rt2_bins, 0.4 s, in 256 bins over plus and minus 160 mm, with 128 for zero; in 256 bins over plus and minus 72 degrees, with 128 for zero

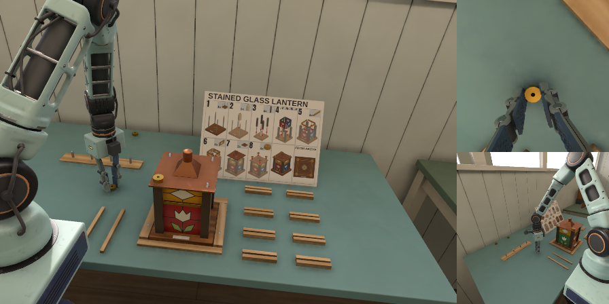R 414 -21 26, 1 0 -100, 84 -54 0, 23. Base. Camera -375 -400 657, 86 2 -51, 7 -99 8

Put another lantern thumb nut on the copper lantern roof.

0 128 127 136 128 128 128 255 128 128 128
